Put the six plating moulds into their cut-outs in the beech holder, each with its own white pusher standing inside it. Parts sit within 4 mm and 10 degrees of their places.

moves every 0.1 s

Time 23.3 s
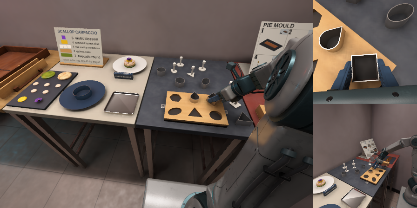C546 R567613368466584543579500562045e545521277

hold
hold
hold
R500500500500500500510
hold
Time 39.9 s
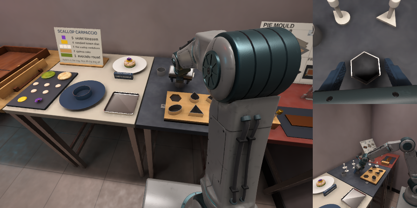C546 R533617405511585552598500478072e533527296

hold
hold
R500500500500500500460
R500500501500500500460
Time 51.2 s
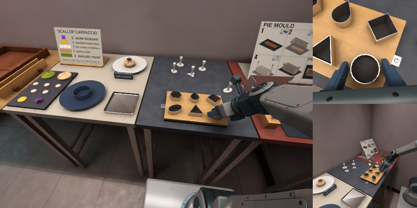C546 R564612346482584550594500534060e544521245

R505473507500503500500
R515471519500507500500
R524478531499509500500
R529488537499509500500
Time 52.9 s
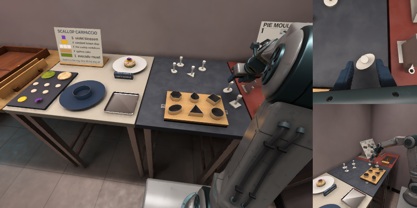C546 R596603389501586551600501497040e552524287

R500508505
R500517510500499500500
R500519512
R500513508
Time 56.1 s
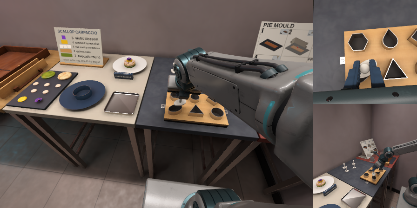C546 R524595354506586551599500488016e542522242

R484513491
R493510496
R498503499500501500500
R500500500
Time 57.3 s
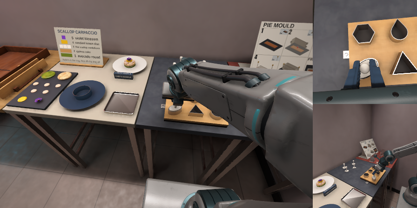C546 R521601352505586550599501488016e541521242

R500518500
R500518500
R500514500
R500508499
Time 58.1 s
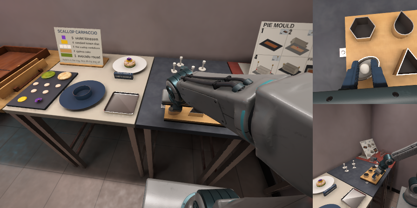C546 R521608352505587550599501488027e540521245

hold
hold
R500492501
R500479501
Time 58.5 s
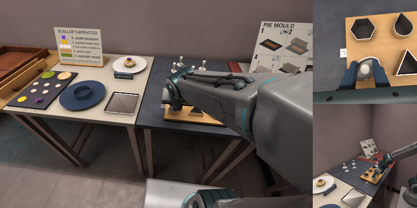C546 R521606352505587550599501488027e540521245

R501471511501497500513
R504471530501493500500
R506480547501491500500
R507490555501490500500
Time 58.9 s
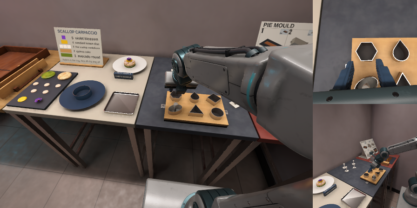C546 R522596365500586551600501498040e542520251

R507497556501490500500
R508500557501490500500
R508500557502490500500
R508499557502490500500
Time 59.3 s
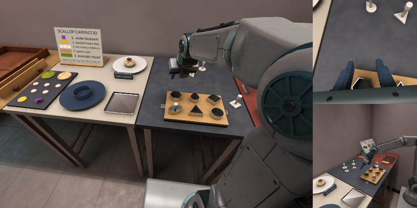C546 R525595389493586551599501512040e541520272

R508499557502490500500
R508500557502490500500
R508501556501491500500
R507501557501491500500
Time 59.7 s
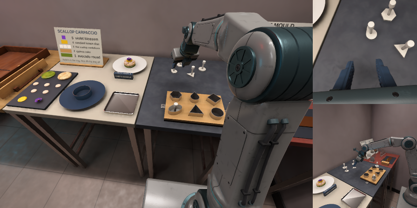C546 R528595412486585551597501526040e542526294

R504505555502490500500
R502511551502490500500
R500516540502492501500
R497517527501495501500
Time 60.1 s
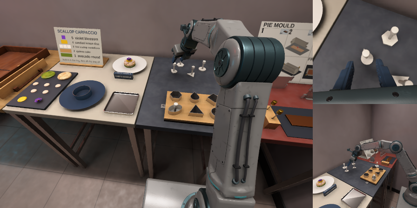C546 R529601431479584550593501538040e545536313

R498512514501498500500
R498506505
R499501501
hold
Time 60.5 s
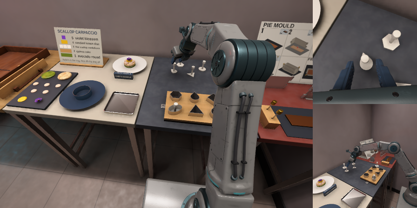C546 R528603434479584550592500539040e546539317

hold
R498509505
R496517510
R495520512
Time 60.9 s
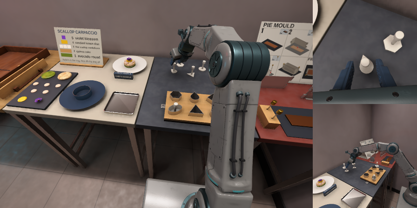C546 R527607436479584550592500539040e545540320

R497514508
R498508505
R499505504
R499503502
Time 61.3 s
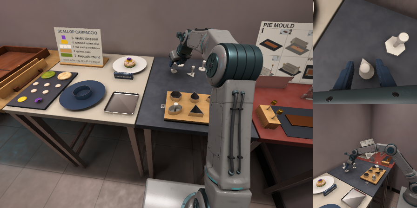C546 R527611439479584550592500539040e545543323

hold
hold
R500499500500500500460
hold
R500500500
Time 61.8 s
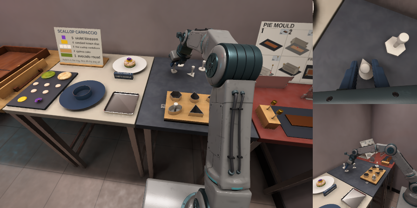C546 R526611439479584550592500539017e545543323

hold
R500498499
R501486499500503500500
R502471496500506500500
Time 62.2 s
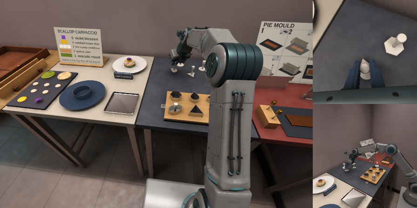C546 R527607438480584551593500536016e545543322

R505460485500510500500
R509459472500514500500
R512470458500515500500
R515486449500515500500
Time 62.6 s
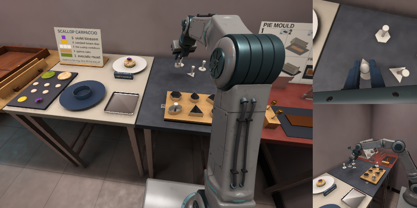C546 R530593426490584554598500518016e541533309

R517496444500516500500
R516499442499516500500
R515500442499515500500
R516501443499515500500
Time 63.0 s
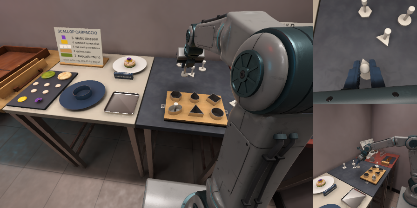C546 R537593402502584555600500496016e540523287

R516500443499515500500
R516501443499516500500
R515503445499515500500
R514507450500514500500
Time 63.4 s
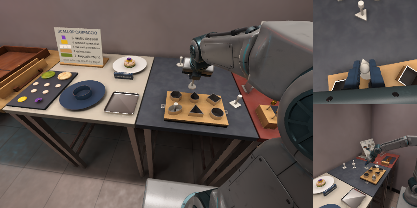C546 R543593382512584553597501477016e543520266

R510511464500510499500
R506514479499507499500
R502510492
hold
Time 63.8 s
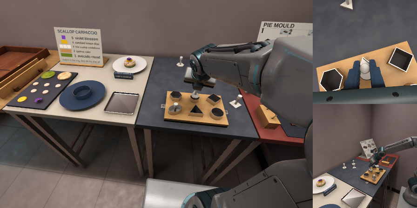C546 R546598371518584551594500467016e544520258

hold
R500500500
hold
R500501500500500501500
R501503500500501501500
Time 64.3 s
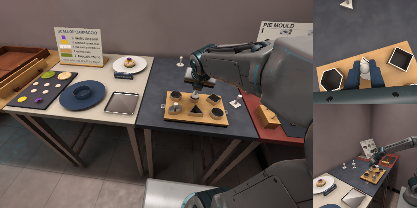C546 R546598371518584551594501467016e544520258

R501506500500501501500
R500508500
R500513500
R500518501
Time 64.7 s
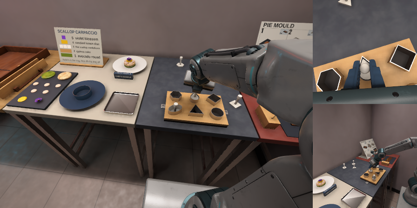C546 R546603371518584551594501466016e544520259

R500518500
R500513500
R500506500
R500503500
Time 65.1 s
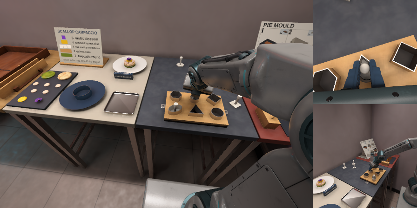C546 R546607371518584551594501466016e543520262

hold
hold
R500500500500500500511
hold
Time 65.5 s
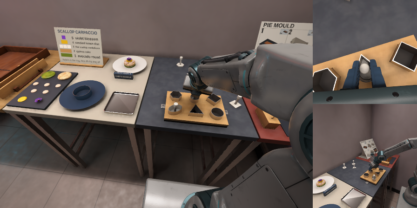C546 R546607371518584551594501466018e543520262

hold
hold
R500497500
R500485501
R502472505500499500513
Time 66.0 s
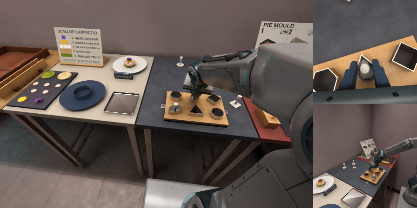C546 R546605371518584551594501466027e543520261

R509469520500497500500
R516475538500496500500
R521487551500496500500
R522495554500496500500
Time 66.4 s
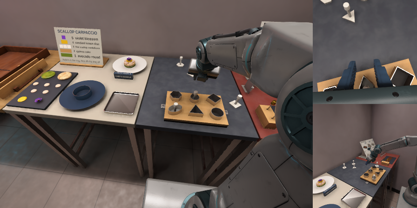C546 R551595384515584552596501470040e543520269

R523499555501495499500
R523500555501495499500
R523500555501496500500
R523500555500496500500
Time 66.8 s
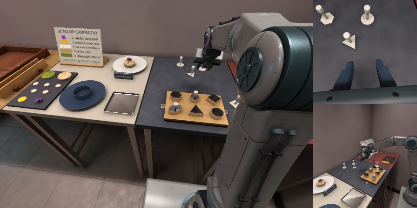C546 R561595407512584553597501477040e543525291

R523501555500495500500
R522502554501495499500
R520508552501496499500
R516514547501496500500
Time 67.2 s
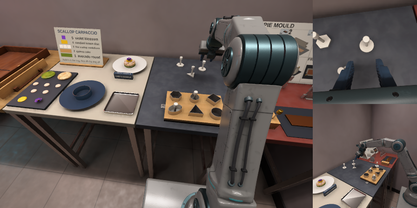C546 R569596429509584553599500483040e548535312

R512518535
R507516522501498500500
R502509510
hold
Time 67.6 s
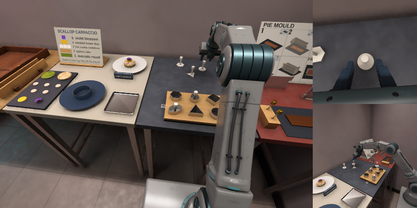C546 R573603440507584554599500486040e551543322

hold
hold
R500509506
R501518511
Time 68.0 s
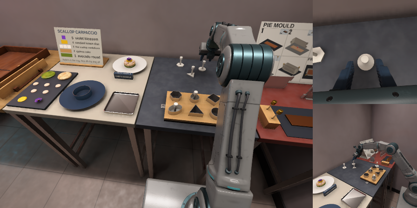C546 R573603441507584554599500486040e551544323

R501520512
R502514508
R501508505
R501506504
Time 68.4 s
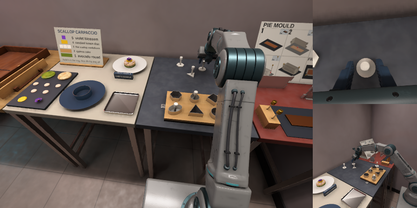C546 R573610444507584554599500486040e552547327

R500503502
hold
R500500500500500500460
hold
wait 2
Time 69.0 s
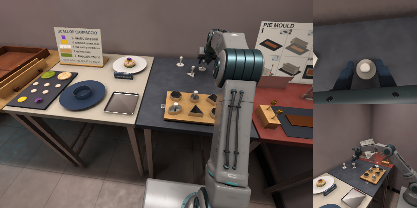C546 R573611445507584554599500486040e552548328

hold
hold
hold
hold
R500498500
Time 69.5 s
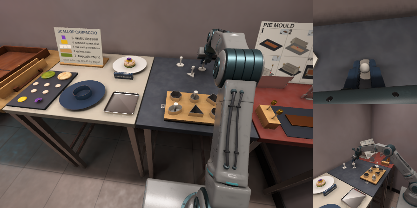C546 R573611445507584554599500486016e552548328

R500486499
R500473497500501500500
R499461487
R498460475500501500500
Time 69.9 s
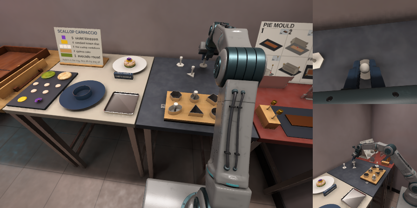C546 R573602443508584554599500485016e551545325

R497469460500501500500
R495483451500502500500
R495494446
R495498445
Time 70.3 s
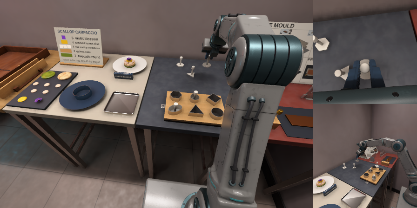C546 R571593425509583554599500484016e549532307

R496500444499501500500
R495501444499502500500
R494500444
R495500445499501500500
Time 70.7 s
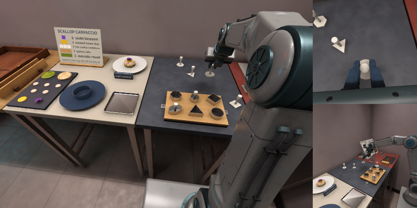C546 R569593401510583554598500482016e546523285

R495500445499502500500
R495501445
R495500445
R496500445499502501500
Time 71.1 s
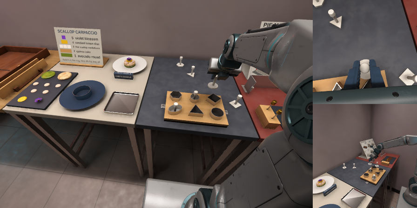C546 R567593379511584554598500480016e544520264

R496500445
R495501445500502500500
R495503448
R496506454499501500500
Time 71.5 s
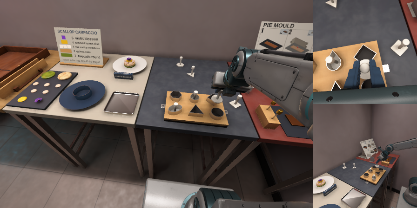C546 R566593356512583554597500478016e542522241

R497511467
R499513481
R500509492
hold
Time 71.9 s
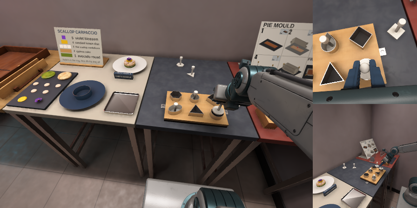C546 R565598346512584553597500477016e540524232

R500500500
hold
hold
R500502501
R500504501
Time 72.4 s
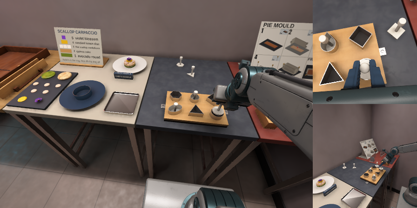C546 R565598346512584553597500477016e540524232

R501505500
R501506500
R500512500
R499519500
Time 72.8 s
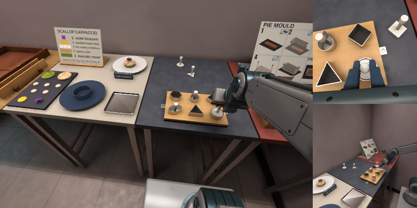C546 R565602347512584553597500477016e540524234

R500519500
R500515500
R500508500
hold
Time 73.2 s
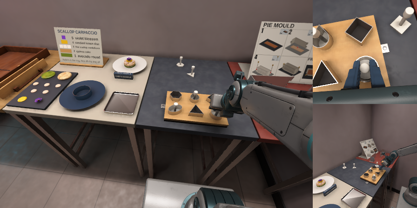C546 R565608346512584553597500477016e541523236

hold
R500500500500500500511
hold
hold
hold
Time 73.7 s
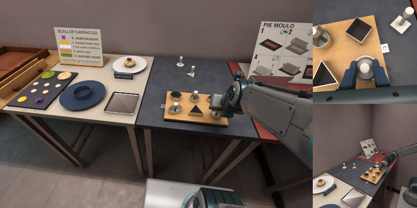C546 R565608346512584553597500477027e541523236

R501493500
R501480500
R510471505500503500513
R526471512499506501500
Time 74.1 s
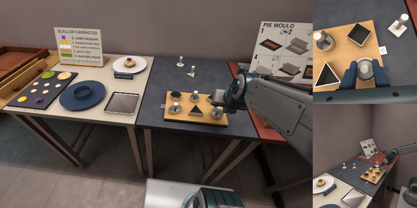C546 R565602347512584553597500477027e540523234

R541480520498508501500
R548491524498509501500
R547503525498509500500
R543512525498508500500
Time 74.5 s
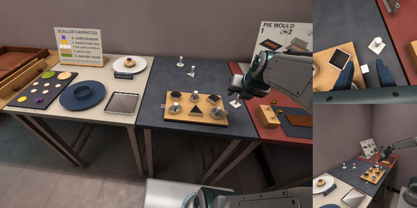C546 R582596355517585549594501466040e543520249

R534516522499507500500
R521517516499505500500
R510512509500503500500
R503506504
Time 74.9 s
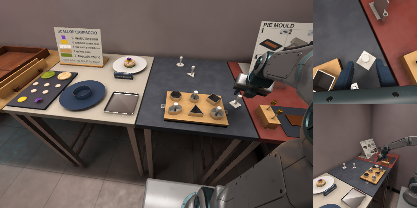C546 R594602363521587545591500458040e546520262

hold
hold
hold
hold
R502509504500501500500
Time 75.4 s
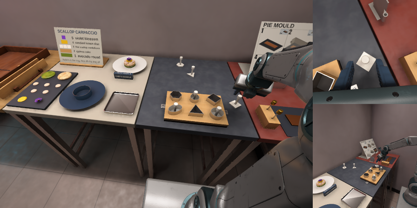C546 R594603364521586546590501457040e546520263

R504517508
R505519510
R504514507
R502509504
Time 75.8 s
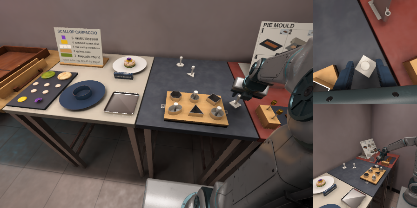C546 R596609367521587545590501456040e547520269

R501506503
hold
hold
hold
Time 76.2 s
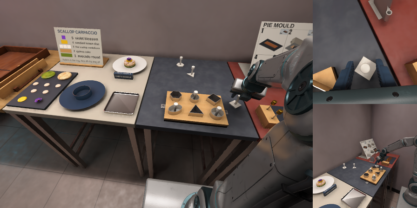C546 R596611368521586545590501456040e547520271

R500500500500500500460
hold
hold
hold
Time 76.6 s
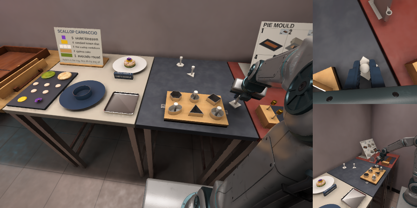C546 R596611368521586545590501456016e547520271

R500493500
R499481500500498500500
R493468500500496499500
R483460500500495500500
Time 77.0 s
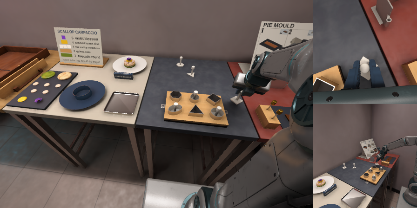C546 R594602368520586546591500460016e546520267

R470464501500494500500
R458476502500493500500
R452491502500493500500
R452502501500494500500
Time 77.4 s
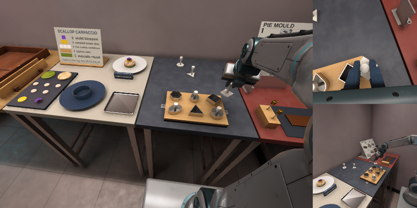C546 R577594368516586548595500468016e544520259

R461509501500495500500
R475513501500496501500
R488511500
R496506500
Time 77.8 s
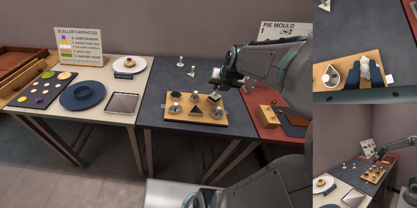C546 R568598368513586548596501472016e543520257

hold
hold
hold
R501502500
R501505500
